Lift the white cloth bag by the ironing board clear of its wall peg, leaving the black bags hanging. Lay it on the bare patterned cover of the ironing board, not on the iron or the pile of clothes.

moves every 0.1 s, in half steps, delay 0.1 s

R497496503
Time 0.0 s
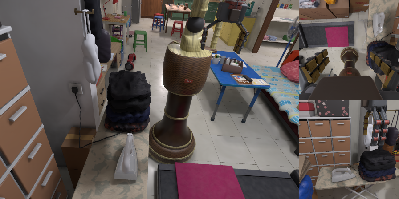C534 R577560435500600500400500503132e583467539

R484496510498504501500
R463496520494512505500
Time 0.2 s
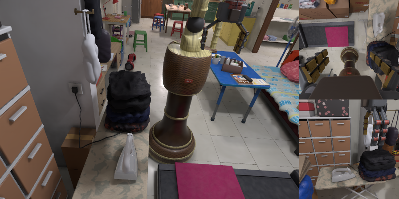C534 R577559435500600500400500503132e583467539

R440496534491520510500
R423496542488526513500
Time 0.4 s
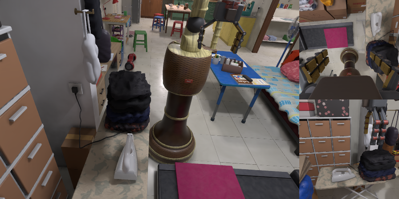C534 R573560437498600497400498508132e582466541

R413496547485530514500
R408496548485532514500
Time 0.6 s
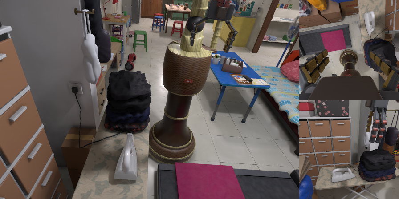C534 R563559443491599492402493521132e580463550

R407498547487532515500
R407498545487532515500
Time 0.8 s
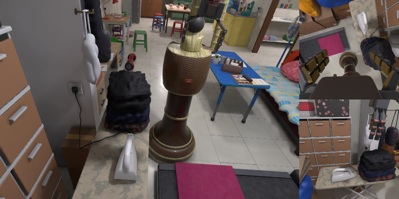C534 R556559447487599489405491529132e580462553

R409498546487532517500
R408496548487534517500
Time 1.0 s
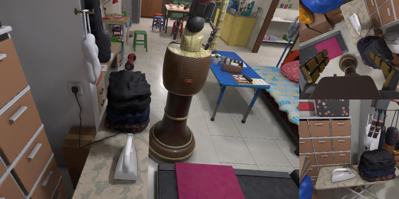C534 R547559451481597487409488540132e579460558

R408496550487534517500
R406494549487532517500
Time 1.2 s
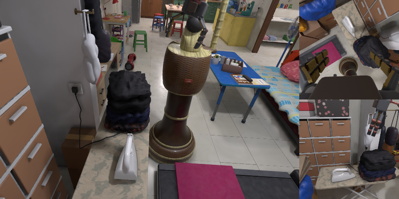C534 R537559456474595485416486552132e578459562

R408498550487532517500
R408496550487532517500
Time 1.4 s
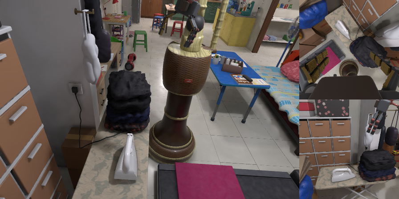C534 R528559461468593483423484561132e578459566

R408496548487532517500
R408496548487532517500
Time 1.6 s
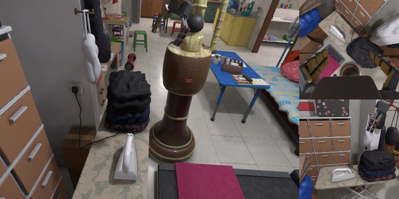C534 R516559467459590483433483573132e577458570

R408496548487534517500
R408496550487534517500
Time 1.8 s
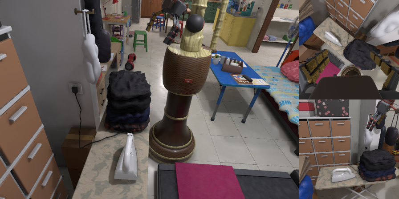C534 R509559470455588484440484579132e577458571

R408496550487534517500
R408496550487532517500
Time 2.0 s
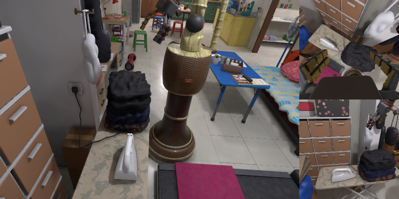C534 R500559475448584485451485586132e576459572

R408496550487532517500
R410494550486532519500
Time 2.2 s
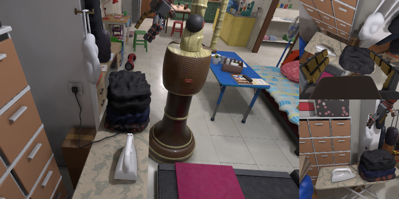C534 R491559480443581487462487591132e575459573

R410494548486534519500
R410496548487534517500
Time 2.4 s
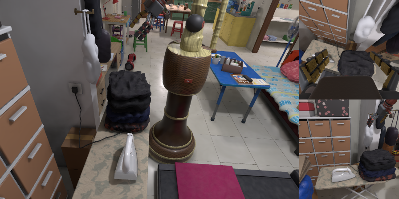C534 R482559485437577490473490596132e574460573

R415496548487532515500
R420496543489528516500
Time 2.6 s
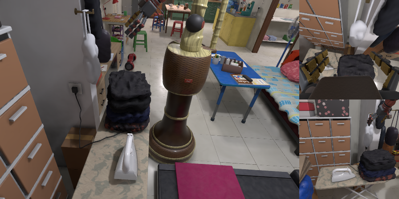C534 R470559490432573496488495599132e571462571

R435494537490524514500
R449496531492520512500
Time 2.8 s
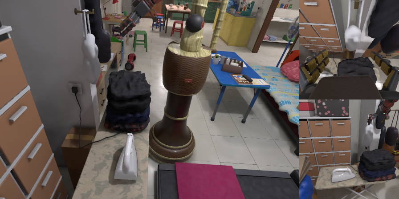C534 R465559493429570498495497600132e570463571

R469494520495512509500
R487496509
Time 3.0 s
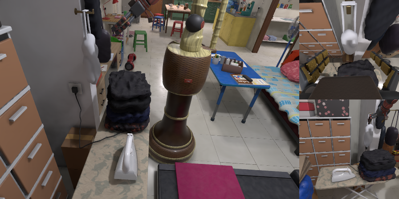C534 R459559497426568501502500600132e568464569

hold
R503496503
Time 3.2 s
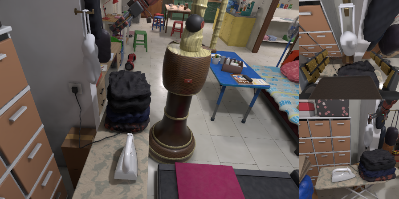C534 R459559497426567501502500600132e567464569

hold
hold
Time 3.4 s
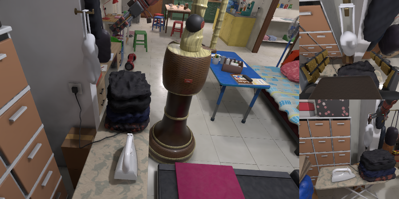C534 R459559497426567501502500600132e567464569

hold
R503494503
R505494506
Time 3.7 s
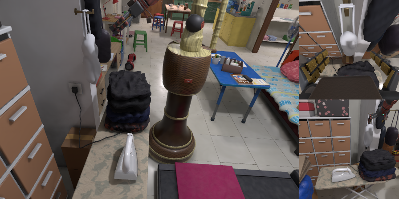C534 R459559497426567502502500600132e567464569

hold
hold
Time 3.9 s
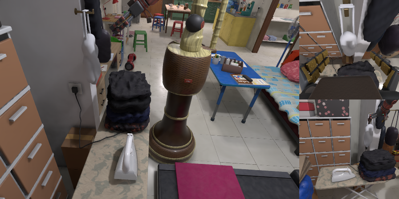C534 R459559497426567502502500600132e568464569

hold
R502496501
R499496502
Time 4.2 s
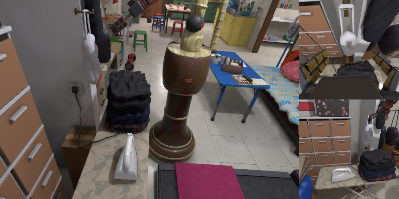C534 R459559497426567501502500600132e568464569

R487508502499500504500
R468522503500500508500
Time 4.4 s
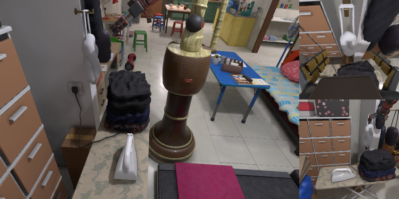C534 R459559497426567502502500600132e568464569

R449538502501500511500
R435544501500500515500
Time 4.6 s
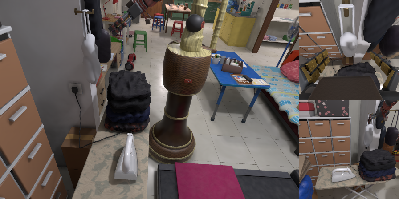C534 R456561497424565501502500600132e566466568

R427550501499500516500
R424552502499500518500
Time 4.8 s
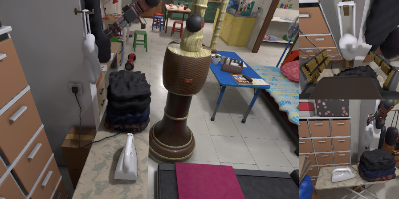C534 R447567497421561502502500600132e559471562

R429552502501500519500
R430550502501498517500
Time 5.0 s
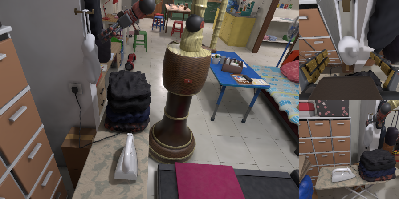C534 R441571497418558502503500600132e556474560

R439542501499498516500
R447534503498498514460
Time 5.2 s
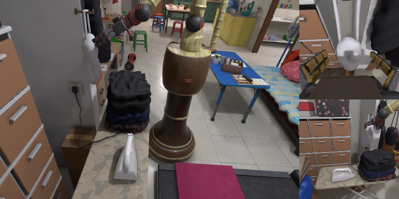C534 R432578496415552503503499600132e549481555

R461526503498500512460e466536475
R472516502500500508460e470528481
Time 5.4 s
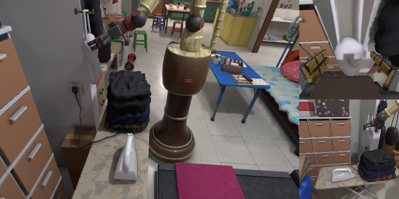C534 R427581496413549502503500600132e547484554

R485508502e481518486
R495502503499498502500e490512493
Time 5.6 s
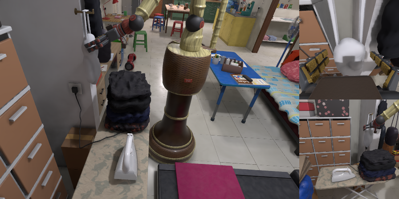C534 R423584496411546503503500600129e544487552

R501496502499498502460e495504494
R503496503499500502460
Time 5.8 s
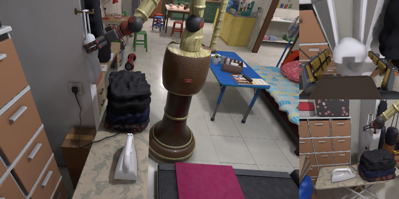C534 R423584496411546502503500600119e544487552

R503496503500500500460
R503496503500500500490
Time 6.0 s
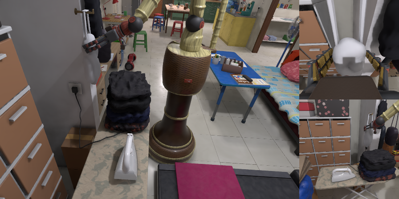C534 R423584497411545502503500600103e544487552

R503498503500500500490
R503498503500500500490
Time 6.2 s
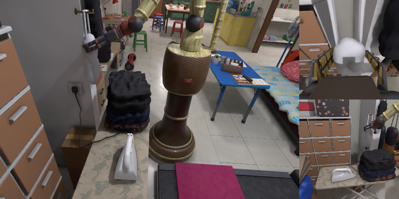C534 R423584496411546502502500600100e544487552

R503498503500500500490
R503500503500500500490
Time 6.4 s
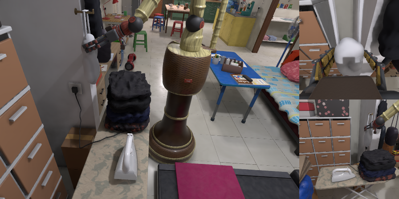C534 R423584497411545502502500600090e544487552

R501500502500500500490
R501496502500500500490
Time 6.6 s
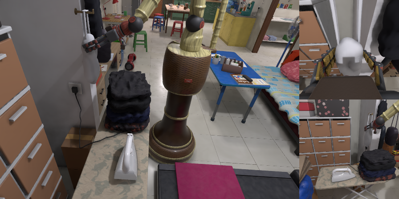C534 R423584497411545502503500600087e544487552

R501474502501500498490
R506448502499500498490
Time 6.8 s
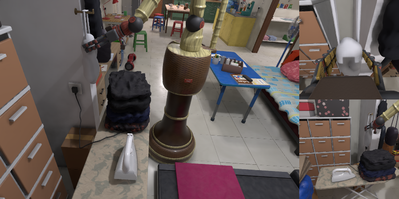C534 R423584497411545502503500600081e544486552

R525424501498500499490
R555428504500500500490
